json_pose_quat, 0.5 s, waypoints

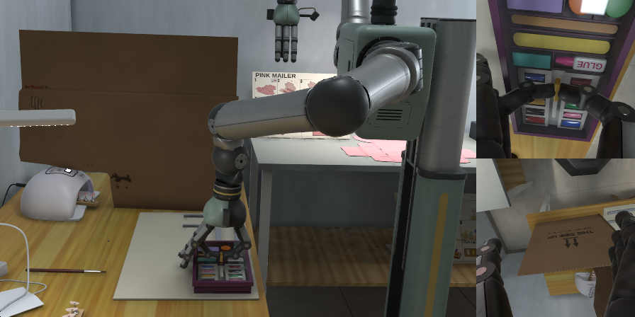R 279 -250 433, 0 0 -100, 0 100 0, 126, tips 0 -75 145, 23 74 147, 0 74 147, -23 74 147. L 430 332 34, 6 1 -100, -99 -9 -6, 1, tips 0 11 128, 23 -84 143, 0 -7 130, -23 -78 145. Base. Camera 385 1426 565, 1 -96 -27, -100 -2 3
{"right": {"position": [0.279, -0.250, 0.433], "rotation": [0.001, 0.000, -1.000, 0.000], "gripper": 0.126, "thumb": [0.000, -0.075, 0.145], "index": [0.023, 0.074, 0.147], "middle": [0.000, 0.074, 0.147], "ring": [-0.023, 0.074, 0.147]}, "left": {"position": [0.430, 0.332, 0.034], "rotation": [0.023, -0.737, 0.675, -0.022], "gripper": 0.001, "thumb": [0.000, 0.011, 0.128], "index": [0.023, -0.084, 0.143], "middle": [0.000, -0.007, 0.130], "ring": [-0.023, -0.078, 0.145]}, "base": [0.000, 0.000, 0.000]}

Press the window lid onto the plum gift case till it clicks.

{"left": {"position": [0.430, 0.332, 0.025], "gripper": 0.000, "thumb": [0.000, 0.004, 0.124], "index": [0.023, -0.088, 0.140], "middle": [0.000, 0.004, 0.124], "ring": [-0.023, -0.077, 0.145]}}
